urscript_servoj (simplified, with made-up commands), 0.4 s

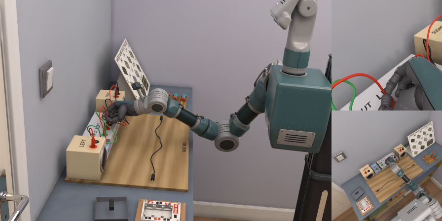R joints 24 18 -14 104 -3 -65 89, 676 -169 91, 65 43 -62, 59 -80 6, 0, tips 19 39 105, 20 50 106, 7 43 70, -10 41 63, -22 39 56. Torso joints 651. Base. Camera 295 1306 776, 10 -92 -38, -99 -13 6
servoj([0.4252, 0.3109, -0.2471, 1.8066, -0.0508, -1.1404, 1.5472])
rq_move(255)
set_thumb([0.019, 0.039, 0.105])
set_index([0.020, 0.050, 0.106])
set_middle([0.007, 0.043, 0.070])
set_ring([-0.010, 0.041, 0.063])
set_little([-0.022, 0.039, 0.056])
set_torso([0.651])
set_base([0.000, 0.000, 0.0000])

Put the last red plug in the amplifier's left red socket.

servoj([0.4281, 0.3133, -0.2388, 1.8284, -0.0424, -1.1626, 1.5403])
rq_move(218)
set_thumb([0.017, 0.026, 0.106])
set_index([0.017, 0.066, 0.107])
set_middle([0.007, 0.043, 0.073])
set_ring([-0.010, 0.041, 0.065])
set_little([-0.021, 0.039, 0.059])
set_base([0.000, 0.000, -0.0005])
